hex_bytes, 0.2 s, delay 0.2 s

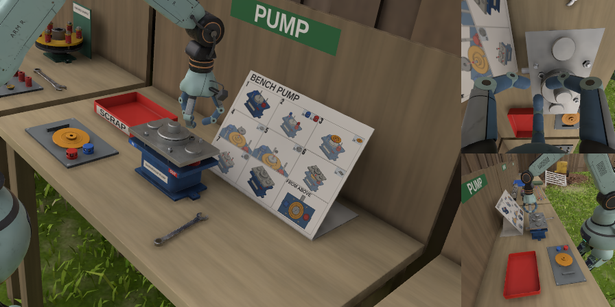R -20 587 1224, 1 100 0, -98 1 -19, 28, tips 0 -22 133, 19 11 133, -19 11 133. Base. Camera 758, 6 48 88, 99 -12 0

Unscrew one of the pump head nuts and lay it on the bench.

8037FB813800800800CDA800800800800800800800800800800800800
